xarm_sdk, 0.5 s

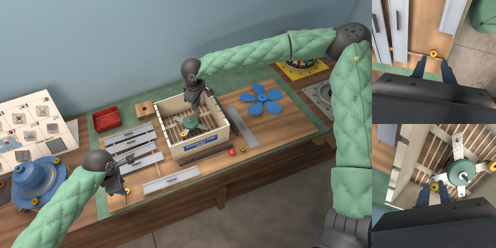R 750 -405 102, 0 0 -100, -22 98 0, 23. L 738 60 82, 0 -1 -100, -87 49 0, 37. Base. Camera 289 65 879, 45 -38 -81, -75 -65 -11
right.set_servo_cartesian([750.4, -404.8, 101.6, -179.7, 0.1, -167.3])
right.set_gripper_position(176)
left.set_servo_cartesian([738.5, 59.6, 82.4, -179.7, -0.2, -119.1])
left.set_gripper_position(285)
base.move(0.0, 0.0, 0.0)

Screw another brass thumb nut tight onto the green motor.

right.set_servo_cartesian([748.9, -407.2, 94.6, -179.7, 0.1, -167.3])
right.set_gripper_position(109)
left.set_servo_cartesian([738.6, 59.6, 82.3, -179.7, -0.2, -119.1])
